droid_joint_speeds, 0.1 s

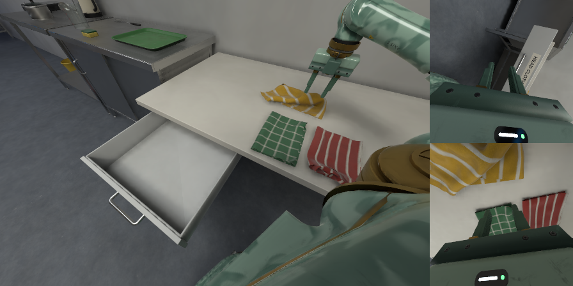R joints 90 99 -59 94 139 -129 -70, 389 -603 924, 1 -2 -100, -92 -38 0, 44. L joints 34 98 -79 123 -113 -25 89, 379 338 703, 62 -57 -54, 40 -37 84, 32. Torso joints 168. Base. Head -35 50. Camera 211 -44 1194, 53 -37 -77, -57 -82 0

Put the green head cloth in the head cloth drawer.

[-0.17, -0.17, 0.21, 0.49, 0.20, -0.16, 0.73, 0.60, 0.00, 0.00, 0.00, 0.00, 0.00, -0.01, 0.00, 0.71, 0.000, 0.000, 0.000, 0.00, 0.00, 0.00]
